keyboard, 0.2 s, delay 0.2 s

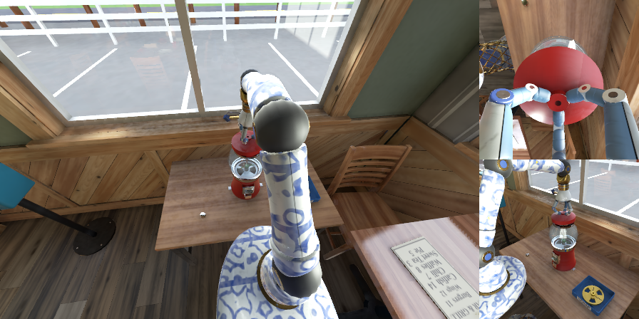R 39 479 548, 0 100 -1, 40 1 92, 26, tips 0 -22 131, 18 9 131, -18 9 131. Base. Head -7 49. Camera 884, 0 75 66, 100 0 0

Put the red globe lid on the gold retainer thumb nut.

> f5 x15
